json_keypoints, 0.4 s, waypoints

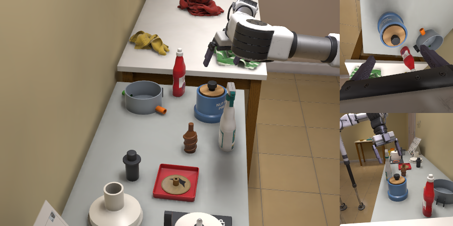R 685 -255 232, 30 -17 -94, 79 60 14, 110. Base. Camera 514 1242 989, 19 -82 -54, -97 -24 1
{"arm": {"points": [649.2, -234.6, 344.2, 633.7, -294.4, 222.5, 736.0, -216.2, 240.6]}, "base": [0.0, 0.0, 0.000]}

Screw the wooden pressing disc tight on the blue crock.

{"done": true}
